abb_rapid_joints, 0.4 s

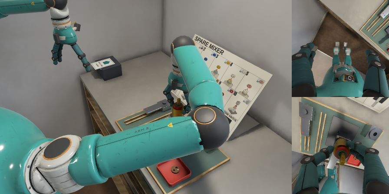R joints 118 90 -76 97 105 -96 136, 513 -355 160, 0 0 -100, -19 -98 0, 34, tips 0 -25 145, 12 22 146, -12 31 147. L joints 150 55 -84 96 -55 97 -15, 437 48 281, 0 0 -100, 0 -100 0, 126, tips 0 75 145, 12 -74 147, -12 -74 147. Torso joints 369. Base. Camera -107 -548 714, 69 37 -62, 45 -89 -3
T_ROB_R: MoveAbsJ [118.3,89.9,-76.2,97.3,105.1,-96.3,136.1], vmax, fine, tool0;
T_ROB_R: g_MoveTo 34.5;
T_ROB_R: Set_thumb [0.0,-25.2,144.5];
T_ROB_R: Set_index [11.5,21.9,145.9];
T_ROB_R: Set_middle [-11.5,30.8,146.7];
T_ROB_L: MoveAbsJ [150.0,54.7,-84.4,96.2,-55.0,96.5,-15.0], vmax, fine, tool0;
T_ROB_L: g_MoveTo 126.1;
T_ROB_L: Set_thumb [0.0,75.1,145.4];
T_ROB_L: Set_index [11.5,-74.0,146.6];
T_ROB_L: Set_middle [-11.5,-74.0,146.6];
Set_torso [368.7];
Set_base [0.0,0.0,0.0];

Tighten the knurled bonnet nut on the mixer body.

T_ROB_R: MoveAbsJ [118.2,90.1,-76.2,97.7,105.4,-96.5,136.1], vmax, fine, tool0;
T_ROB_R: g_MoveTo 47.2;
T_ROB_R: Set_thumb [0.0,-32.1,145.6];
T_ROB_R: Set_index [11.5,33.0,146.8];
T_ROB_R: Set_middle [-11.5,31.5,146.7];
Set_base [0.0,0.1,0.0];
